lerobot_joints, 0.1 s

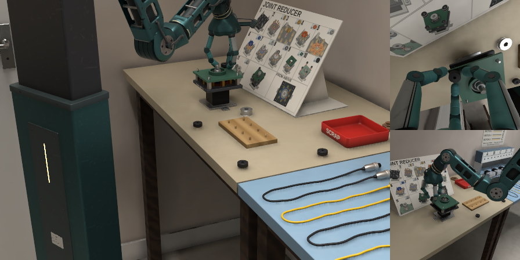R joints 0 15 105 7 -81 170, 518 13 965, 0 0 -100, -98 -19 0, 35, tips 0 -26 152, 22 13 152, -23 13 152. Torso joints 779. Base. Camera -899 -1110 1477, 69 61 -38, 65 -76 -3
{"j1.pos": 0.1, "j2.pos": 15.3, "j3.pos": 104.9, "j4.pos": 7.2, "j5.pos": -80.6, "j6.pos": 170.1, "grip.pos": 24, "thumb_x.pos": 0.0, "thumb_y.pos": -26.0, "thumb_z.pos": 152.0, "index_x.pos": 21.9, "index_y.pos": 12.7, "index_z.pos": 152.0, "middle_x.pos": -23.0, "middle_y.pos": 13.3, "middle_z.pos": 152.1, "t1.pos": 779.0, "forward.pos": 0.0, "left.pos": 0.0, "turn_left.pos": 0.0}

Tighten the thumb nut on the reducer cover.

{"j1.pos": 1.0, "j2.pos": 15.5, "j3.pos": 104.7, "j4.pos": 11.0, "j5.pos": -81.3, "j6.pos": 165.0, "grip.pos": 24, "thumb_x.pos": 0.0, "thumb_y.pos": -26.2, "thumb_z.pos": 152.0, "index_x.pos": 22.5, "index_y.pos": 12.9, "index_z.pos": 152.2, "middle_x.pos": -22.3, "middle_y.pos": 13.3, "middle_z.pos": 152.0, "t1.pos": 779.0, "forward.pos": 0.1, "left.pos": 0.0, "turn_left.pos": 0.0}
